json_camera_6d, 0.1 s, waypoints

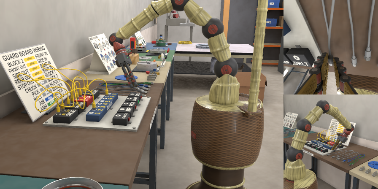R -44 -58 1703, 37 91 -17, 33 4 94, 12. Base. Camera 1322, 1 -96 -27
{"arm": {"position": [-0.044, -0.058, 1.703], "rotation": [-0.867, 0.407, 0.288, 0.334, 0.044, 0.942], "gripper": 0.012}, "base": [0.000, 0.000, 0.000]}

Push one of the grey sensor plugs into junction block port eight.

{"arm": {"position": [-0.046, -0.083, 1.690], "rotation": [-0.929, 0.240, 0.281, 0.300, 0.044, 0.953], "gripper": 0.000}, "base": [0.000, 0.000, 0.000]}
